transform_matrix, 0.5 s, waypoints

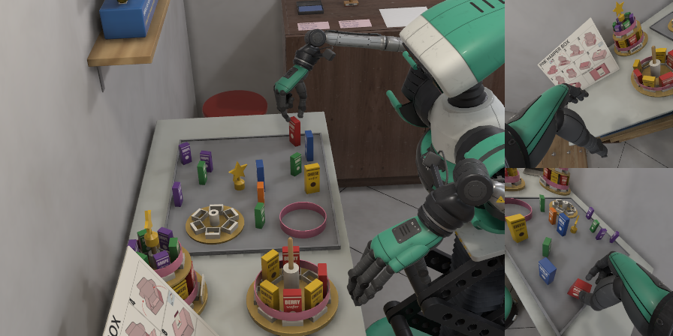R 347 -453 99, -7 19 -98, 95 31 -1, 13, tips 15 27 125, 15 66 125, 7 44 74, -10 40 66, -21 39 59. L 351 382 260, 0 0 -100, -100 0 0, 96, tips 15 12 123, 21 -106 124, 4 -106 125, -13 -107 122, -28 -104 102. Base. Camera 632 1090 1009, -8 -82 -57, -99 14 -6
right matrix: -0.306 0.949 -0.070 0.347 0.929 0.314 0.195 -0.453 0.207 -0.005 -0.978 0.099; gripper: 0.013; thumb: 0.015 0.027 0.125; index: 0.015 0.066 0.125; middle: 0.007 0.044 0.074; ring: -0.010 0.040 0.066; little: -0.021 0.039 0.059
left matrix: 0.000 -1.000 -0.004 0.351 -1.000 0.000 0.004 0.382 -0.004 0.004 -1.000 0.260; gripper: 0.096; thumb: 0.015 0.012 0.123; index: 0.021 -0.106 0.124; middle: 0.004 -0.106 0.125; ring: -0.013 -0.107 0.122; little: -0.028 -0.104 0.102
base: 0.000 0.000 0.000

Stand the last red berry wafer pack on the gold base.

right matrix: -0.306 0.949 -0.069 0.347 0.929 0.314 0.195 -0.453 0.206 -0.004 -0.978 0.083; thumb: 0.016 0.027 0.124; index: 0.015 0.065 0.125
left matrix: -0.001 -1.000 0.000 0.351 -1.000 0.001 0.001 0.382 -0.001 0.000 -1.000 0.260
